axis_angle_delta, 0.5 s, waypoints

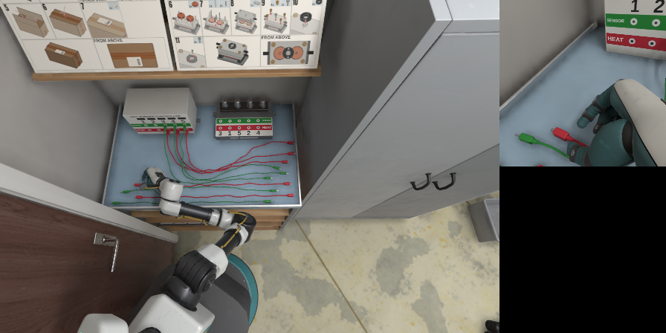R 477 -314 953, 48 51 -71, 73 -69 -1, 10, tips 15 29 124, 15 65 125, 7 43 74, -10 40 66, -22 39 59. Base. Camera -114 -293 2094, 20 -28 -94, -83 -56 -1

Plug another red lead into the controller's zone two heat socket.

position: 3.4 1.6 -3.9; rotation: -0.35 0.61 0.71 0.6; gripper: 1.0; thumb: 0.1 -0.1 0.0; index: 0.0 0.0 0.0; middle: 0.0 0.0 0.0; ring: 0.0 0.0 -0.1; little: 0.0 0.0 0.0
